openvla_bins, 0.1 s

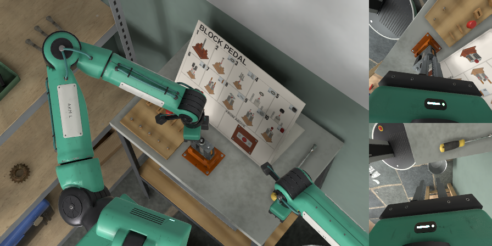R 276 237 1684, 5 40 91, 65 -71 27, 29. L 32 36 1864, 7 40 91, 9 -91 40, 9. Base. Camera 1857, -7 -40 -91

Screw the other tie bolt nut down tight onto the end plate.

128 128 128 128 128 128 67 128 128 128 128 128 128 56 128 128 128
